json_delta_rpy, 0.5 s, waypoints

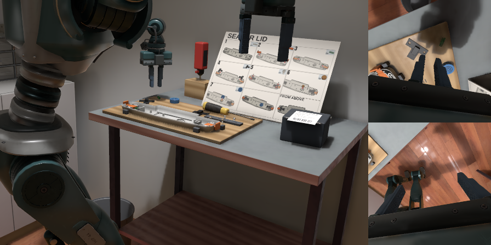R 347 -332 289, 0 0 -100, 0 -100 0, 110. L 447 344 79, 0 0 -100, 99 -15 0, 20. Base. Camera -222 -956 384, 50 81 -30, 86 -51 4

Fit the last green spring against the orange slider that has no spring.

{"right": {"position": {"x": 0.0, "y": -0.1, "z": -0.1}}, "left": {"position": {"x": 29.7, "y": 27.0, "z": -23.5}, "rotation": {"roll": 0.2, "pitch": -0.4, "yaw": -3.8}}, "base": {"forward": -0.1, "left": 0.0, "turn_left": 0.0}}
